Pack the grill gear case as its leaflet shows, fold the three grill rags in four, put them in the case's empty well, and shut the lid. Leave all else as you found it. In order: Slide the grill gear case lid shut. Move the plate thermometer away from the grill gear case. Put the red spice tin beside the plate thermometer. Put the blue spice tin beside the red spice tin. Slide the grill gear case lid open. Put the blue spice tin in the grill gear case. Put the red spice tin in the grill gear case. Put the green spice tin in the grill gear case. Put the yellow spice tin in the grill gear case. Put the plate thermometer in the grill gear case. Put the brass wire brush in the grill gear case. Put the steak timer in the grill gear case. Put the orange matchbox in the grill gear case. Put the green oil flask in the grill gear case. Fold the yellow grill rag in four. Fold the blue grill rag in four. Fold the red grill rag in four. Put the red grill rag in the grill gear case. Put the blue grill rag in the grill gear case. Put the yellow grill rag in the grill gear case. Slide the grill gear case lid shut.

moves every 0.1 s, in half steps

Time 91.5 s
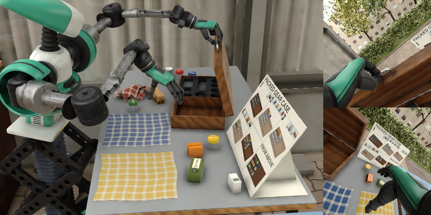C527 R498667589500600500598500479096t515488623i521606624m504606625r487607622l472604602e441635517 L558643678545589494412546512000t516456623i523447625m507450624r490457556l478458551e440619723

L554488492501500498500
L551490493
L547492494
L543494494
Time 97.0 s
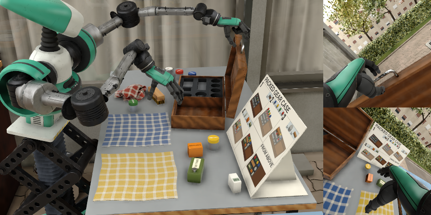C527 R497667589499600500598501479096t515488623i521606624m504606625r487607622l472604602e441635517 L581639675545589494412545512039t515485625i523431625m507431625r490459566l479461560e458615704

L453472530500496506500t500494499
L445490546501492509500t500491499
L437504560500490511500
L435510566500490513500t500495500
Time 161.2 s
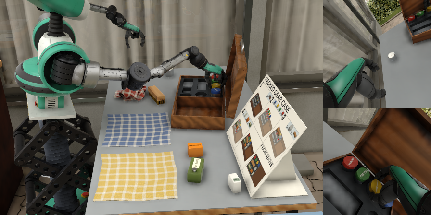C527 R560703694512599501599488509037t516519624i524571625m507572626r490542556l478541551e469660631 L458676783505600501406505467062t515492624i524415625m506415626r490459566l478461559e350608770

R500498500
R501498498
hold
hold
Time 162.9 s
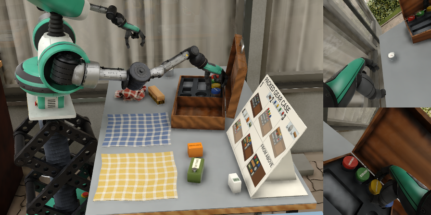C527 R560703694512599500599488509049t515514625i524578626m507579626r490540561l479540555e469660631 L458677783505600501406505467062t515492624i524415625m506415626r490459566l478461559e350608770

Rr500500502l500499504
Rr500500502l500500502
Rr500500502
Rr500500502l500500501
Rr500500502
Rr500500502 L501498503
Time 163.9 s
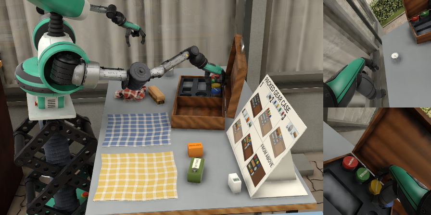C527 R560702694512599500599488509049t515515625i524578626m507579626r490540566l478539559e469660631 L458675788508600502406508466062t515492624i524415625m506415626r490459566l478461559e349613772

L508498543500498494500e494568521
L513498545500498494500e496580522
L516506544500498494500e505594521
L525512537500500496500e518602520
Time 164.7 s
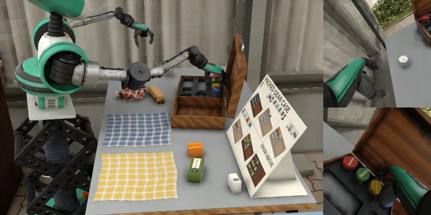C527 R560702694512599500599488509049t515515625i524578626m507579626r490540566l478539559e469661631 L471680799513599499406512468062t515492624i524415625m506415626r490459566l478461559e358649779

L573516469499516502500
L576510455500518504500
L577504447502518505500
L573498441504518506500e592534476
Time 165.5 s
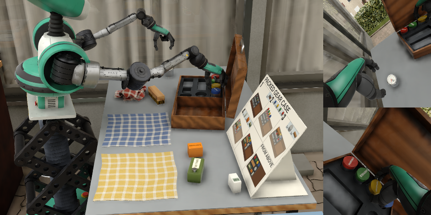C527 R560703694512599500599488509049t515515625i524578626m507579626r490540566l478539559e468660631 L498680779506600499401506491062t515492624i524415625m506415626r490459566l478461559e392665771

L520492473504508501500
L511496487
hold
hold
hold
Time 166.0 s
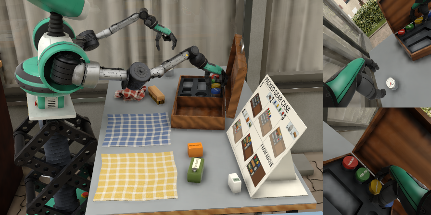C527 R560702694512599500599488509049t515515625i524578626m507579626r490540566l478539559e469660631 L500679777505600501400505494062t515492624i524415625m506415626r490459566l478461559e396665770

R498486499 L500500500
R498470499 L501502498
R494458498 L501504498
R489456496 L500504500i500499500
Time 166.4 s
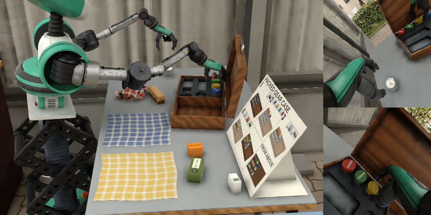C527 R559697694512599500599488509049t515515625i524578626m507579626r490540566l478539559e469660630 L500680776505600501400505494062t515492624i524415625m506415626r490459566l478461559e396665770

R472454490 L500504500
R455452483 L500504500
R446456472 L501506498
R449460458 L501506498t500501500
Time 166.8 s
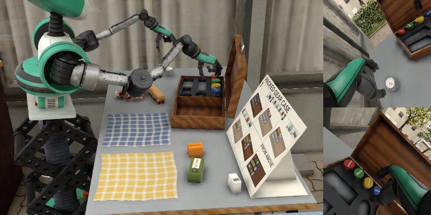C527 R550687689513599501599487509049t515515625i524578626m507579626r490540566l478539559e471664621 L500681776505600500400505494062t515492624i524414625m506415626r490459566l478461559e396665770

R461474439 L503506499
R473486424499498502500 L502508501
R480494410e500524413 L502508501
R483496402499498502500e494520406 L500508500i500499500m500499500
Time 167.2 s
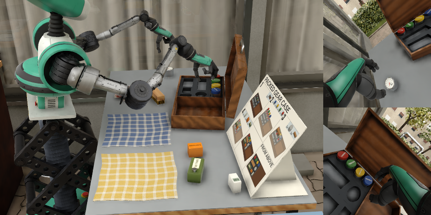C527 R544684674513599501599487510049t515515625i524578626m507579626r490540566l478539559e471670606 L501683776505600500400505494063t515492624i524414625m506415626r490459566l478461559e396666769

R483498396 L502508501
R483496396500498500500 L502510501
R482498393 L503512499
R484498394500498500500 L503510499
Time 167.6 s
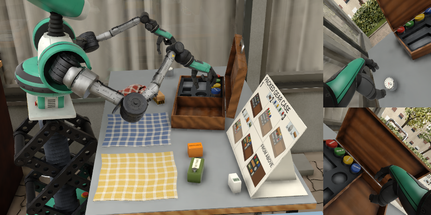C527 R541684653514599501598486511049t515515625i524578626m507579626r490540566l478539559e467674587 L501685776505600501400505494064t515492624i524414625m506414626r490459566l478461559e396667769

R484498394 L503510499
R484498394 L502512501t500501500m500499500
R483498396499498502500e460486406 L502512501
R483498396 L502510501i500499500
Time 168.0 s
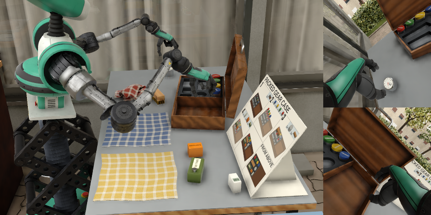C527 R537684631513599501598486513049t515515625i524578626m507579626r490540566l478539559e460674568 L502687777505600501400505494065t515493624i524414625m506413625r490459566l478461559e396668769

R483496400500498500500 L503510499
R485498407 L503510499t500501500m500499500
R489498413500498500500 L503512499
R492500416 L502514501
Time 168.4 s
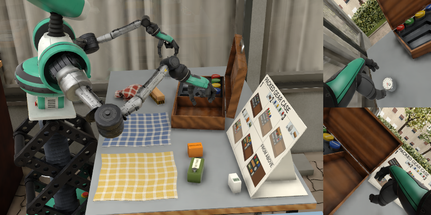C527 R535683613514599502598486514049t515515625i524578626m507579626r490540566l478539559e449668552 L503690776505600501400506494066t515493624i524413625m506412625r490459566l478461559e396669768

R496500418 L502514501
R498500418 L502512501
R503502418500498500500 L504510500
R507502417 L504510500t500501500i500499500m500499500
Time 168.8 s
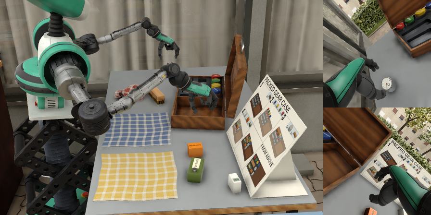C527 R535683596514599502598486515049t515515625i524578626m507579626r490540566l478539559e439658540 L503692776505600500400505494066t515494624i524413625m506412625r490459566l478461559e396669768

R510502421500498500500e465468474 L502510501
R513502419e470512489 L502510501
R515506412 L502510501
R518506404498498499500t500501500i500499500 L503512499
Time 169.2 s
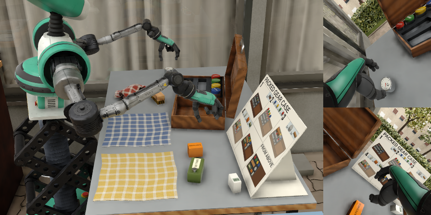C527 R537684579514599503598486516049t515515625i524578626m507579626r490540566l478539559e433657537 L504695777505600501400505494068t515494624i524412625m506412625r490459566l478461559e397670767

R521506401 L502510501
R522506399 L502508501
R522506399501498498500 L502508501498500499500
R521508397m500499500 L501508498t500501500i500499500
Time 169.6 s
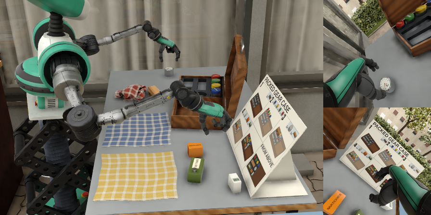C527 R542685558515599503597485518047t515516625i524578626m507579626r490540566l478539559e431661537 L504697777506600500400506494068t515494624i524412625m506412625r490459566l478461559e397671767

R521508397498498499500 L500506500
R522504399498498499500 L502504501
R523504404 L502506501
R521508408
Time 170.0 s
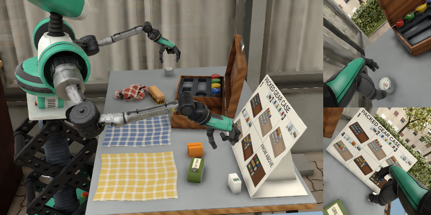C527 R546687538515599503597485519047t515516625i524578626m507578626r490540566l478539559e434659538 L505698777506600500400506494069t515495624i524411625m506412625r490459566l478461559e397671767

R521514418498498499500 L500504500
R524522430 L500504500m500499500
R524534451
R523544472 L502502501
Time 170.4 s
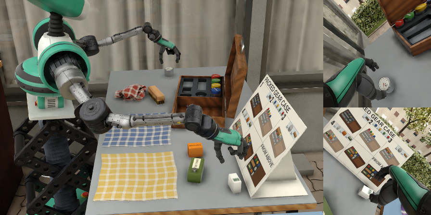C527 R551692525515599503597485520047t515516625i524578626m507578626r490540566l478539559e441657542 L505699777506600500400506494069t514495624i524411625m506411625r490459566l478461559e397671766

R518540485 L502502501
R512528491 L500502500
R505514498
R502506501
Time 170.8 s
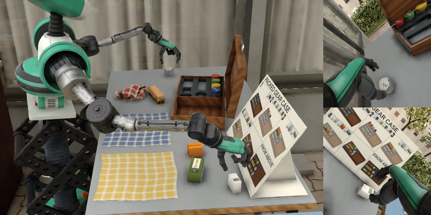C527 R553697523515599503597485520047t515516625i524578626m507578626r490540566l478539559e446660545 L505699777506600500400506494069t514495624i524411625m506411625r490459566l478461559e397671766

hold
L500500500
L500502500
L499510502
L499520504t501499500i500501500
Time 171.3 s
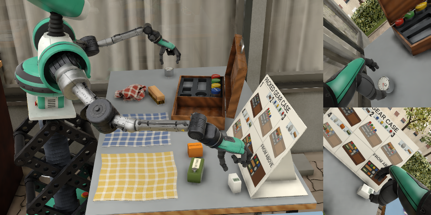C527 R553697523515599503597485520047t515516625i524578626m507578626r490540566l478539559e446660545 L505700777506600500400506494069t515495624i524411625m506411625r490459566l478461559e397672766

L496530505m500501500
L495538507501500503500t501500500m500501500
L495540509t500499500
L497538508
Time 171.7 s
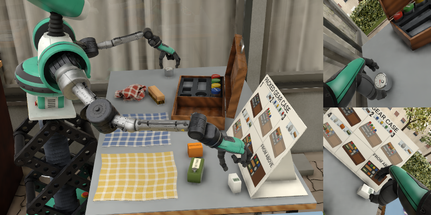C527 R553697523515599503597485520047t515516625i524578626m507578626r490540566l478539559e446660545 L504708778504600500400504494068t515494624i524412625m506412625r490459566l478461559e396674766

L497530508i500501500m500501500
L498520506
L497510501
hold
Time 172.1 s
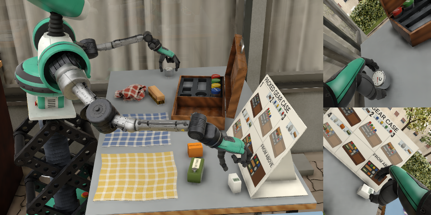C527 R553697523515599503597485520047t515516625i524578626m507578626r490540566l478539559e446660545 L504712779504600500400505494067t515494624i524413625m506412625r490459566l478461559e395675765

hold
L499498502
Lt500497500i500503500m500503500
Lt500495500i500505500m500505500
Li500505500m500505500
Lt500495500i500505500m500505500
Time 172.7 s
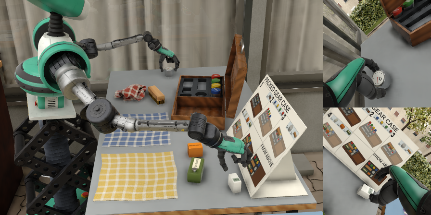C527 R553697523515599503597485520047t515516625i524578626m507578626r490540566l478539559e446660545 L504712779505600500400505494059t515490624i524417625m506416625r490459566l478461559e395675765

Lt500496500i500505500m500505500
Lt500496500i500505500m500505500
Lt500496500i500505500m500505500
Lt500496500i500505500m500505500
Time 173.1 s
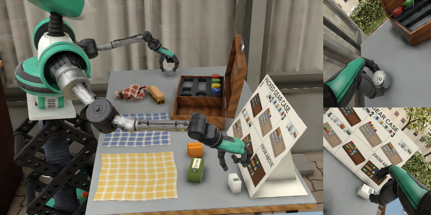C527 R553697523515599503597485520047t515516625i524578626m507578626r490540566l478539559e446660545 L504712779505600500400505494049t515486624i524422625m506422626r490459566l478461559e395675765

Lt500501500i500499500m500505500
Li500499500m500506500
Lt500494499i499503499m500502499r500500499
Lt501485498i499507499m500504498r500500497l501499498
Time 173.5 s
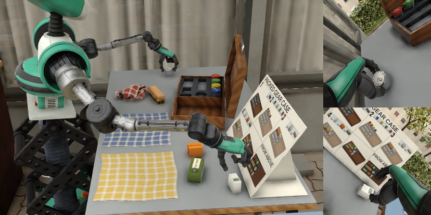C527 R553697523515599503597485520047t515516625i524578626m507578626r490540566l478539559e446660545 L504712779505600500400505494048t515487624i524422625m506426626r490459566l478461559e395675765

Lt501479497i499510499m500506498
Lt501481497i500508499m500507498r500500497l501499497
Li499510499m500509498r500500497
Ll500500498
Lr500500497l500500498
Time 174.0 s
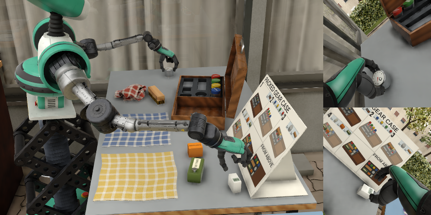C527 R553697523515599503597485520047t515516625i524578626m507578626r490540566l478539559e446660545 L504712779505600500400505494045t515484624i524424625m506425625r490459562l479460556e395675765

L500496500
L500484500r500500497l500499498
L500468500
L500448500r500499497l500499498
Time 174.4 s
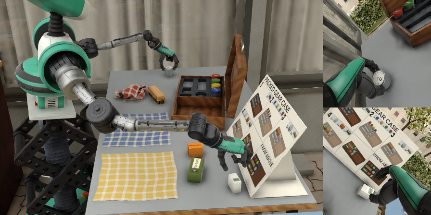C527 R553697523515599503597485520047t515516625i524578626m507578626r490540566l478539559e446660545 L504709779505600500400505494045t515484624i524424625m506425625r490459559l479459553e395674765

L501436498
L504430489
L506430477r499499499l500499498
L513434460500502500500
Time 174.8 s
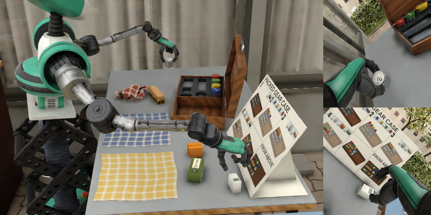C527 R553697523515599503597485520047t515516625i524578626m507578626r490540566l478539559e446660545 L504696777505600500400505494045t515484624i524424625m506425625r490458557l478459552e397670767

L517442447500504500500
L522454434500510500500
L522470427500516500500
L525484422500520500500
